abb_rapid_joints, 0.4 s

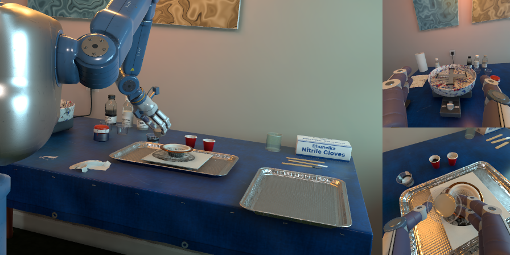R joints 140 19 120 56 42 58, 562 -404 119, 48 -51 -71, -73 -68 -1, 45, tips 0 -35 145, 12 28 147, -12 25 147. L joints 149 32 130 -35 60 66, 625 230 288, 95 -30 -7, -31 -94 -16, 126, tips 0 75 145, 12 -74 147, -12 -74 147. Torso joints 650. Camera -878 -318 414, 97 -14 -20, -12 -99 8
T_ROB_R: MoveAbsJ [140.3,18.6,120.3,56.0,42.0,58.4], vmax, fine, tool0;
T_ROB_R: g_MoveTo 44.7;
T_ROB_R: Set_thumb [0.0,-35.3,145.1];
T_ROB_R: Set_index [11.5,27.7,146.5];
T_ROB_R: Set_middle [-11.5,25.4,146.6];
T_ROB_L: MoveAbsJ [148.6,32.1,129.9,-34.9,60.2,66.2], vmax, fine, tool0;
T_ROB_L: g_MoveTo 126.1;
T_ROB_L: Set_thumb [0.0,75.1,145.5];
T_ROB_L: Set_index [11.5,-74.1,146.5];
T_ROB_L: Set_middle [-11.5,-74.1,146.5];
Set_torso [649.7];

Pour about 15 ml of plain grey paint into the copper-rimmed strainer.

T_ROB_R: MoveAbsJ [133.5,23.3,117.1,50.2,56.2,66.0], vmax, fine, tool0;
T_ROB_R: g_MoveTo 30.1;
T_ROB_R: Set_thumb [0.0,-30.5,144.7];
T_ROB_R: Set_index [11.5,22.4,145.7];
T_ROB_R: Set_middle [-11.5,23.0,145.5];
T_ROB_L: MoveAbsJ [148.6,32.0,130.0,-34.8,60.2,66.2], vmax, fine, tool0;
